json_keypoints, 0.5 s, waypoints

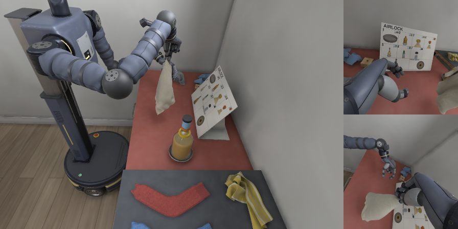R 518 -26 1173, 0 0 -100, 29 96 0, 0, tips 16 51 122, 25 52 126, 5 38 120, -10 43 56, -22 42 51. L 541 158 952, 10 -76 -65, -99 -13 0, 37, tips 15 -21 124, 24 -73 125, 6 -73 125, -10 -40 66, -21 -39 59. Base. Camera 508 -848 1572, 5 72 -69, 100 0 8
{"right": {"points": [517.6, -25.2, 1293.1, 515.1, -35.1, 1173.1, 521.0, -16.0, 1173.1], "thumb": [16.2, 50.8, 122.4], "index": [25.2, 51.9, 126.2], "middle": [5.0, 37.9, 120.0], "ring": [-9.8, 43.0, 55.7], "little": [-21.9, 41.9, 51.0]}, "left": {"points": [528.4, 248.9, 1029.8, 512.4, 154.3, 952.3, 568.9, 161.8, 952.5], "thumb": [14.9, -20.7, 124.1], "index": [23.5, -72.7, 125.1], "middle": [5.8, -72.6, 125.2], "ring": [-9.8, -40.2, 65.8], "little": [-21.1, -39.2, 59.3]}, "base": [0.0, 0.0, 0.000]}

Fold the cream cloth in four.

{"right": {"points": [517.5, -25.1, 1293.2, 515.1, -35.1, 1173.2, 521.0, -16.0, 1173.1], "thumb": [21.8, 87.3, 97.4], "index": [16.9, 27.9, 114.0], "middle": [3.3, 26.4, 111.4], "ring": [-10.1, 42.8, 55.5], "little": [-21.5, 42.0, 51.1]}, "left": {"points": [528.3, 248.9, 1029.8, 512.2, 154.3, 952.3, 569.1, 161.8, 952.5], "thumb": [14.6, -20.4, 123.9], "index": [23.5, -72.8, 125.0], "ring": [-9.8, -40.3, 65.8], "little": [-20.9, -39.1, 59.4]}}
